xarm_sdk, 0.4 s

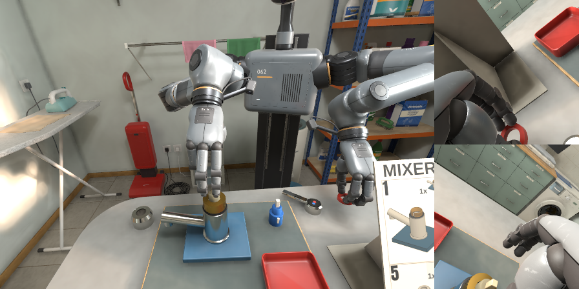R 666 -67 206, 2 0 -100, 97 23 2, 87, tips 16 -5 124, 28 98 125, 6 98 125, -13 40 66. L 500 220 88, 0 0 -100, -92 -38 0, 19, tips 17 -27 123, 25 -61 123, 6 -65 124, -13 -42 57. Base. Camera 985 70 453, -82 -33 -46, -35 94 -4
right.set_servo_cartesian([665.9, -67.1, 206.3, 178.9, 0.4, 103.0])
right.set_gripper_position(770)
right.move_thumb(16.3, -5.1, 123.6)
right.move_index(28.3, 98.3, 125.0)
right.move_middle(5.6, 98.4, 124.9)
right.move_ring(-13.1, 39.8, 66.4)
left.set_servo_cartesian([500.4, 220.4, 87.9, -179.8, -0.1, -67.4])
left.set_gripper_position(171)
left.move_thumb(16.9, -27.3, 122.7)
left.move_index(24.8, -61.0, 123.4)
left.move_middle(5.6, -65.2, 124.3)
left.move_ring(-13.5, -42.1, 56.8)
base.move(0.0, 0.0, 0.0)

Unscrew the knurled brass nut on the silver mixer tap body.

right.set_servo_cartesian([666.7, -68.2, 205.8, 178.8, 0.3, 103.1])
right.move_thumb(16.5, -5.0, 123.7)
right.move_index(28.6, 98.1, 125.0)
right.move_middle(5.6, 98.6, 124.8)
right.move_ring(-13.3, 39.8, 66.5)
left.set_servo_cartesian([499.7, 222.5, 86.7, -179.9, 0.1, -67.4])
left.set_gripper_position(43)
left.move_thumb(18.6, -39.0, 119.2)
left.move_index(24.4, -56.3, 121.5)
left.move_middle(5.6, -57.3, 121.4)
left.move_ring(-13.4, -42.1, 56.7)
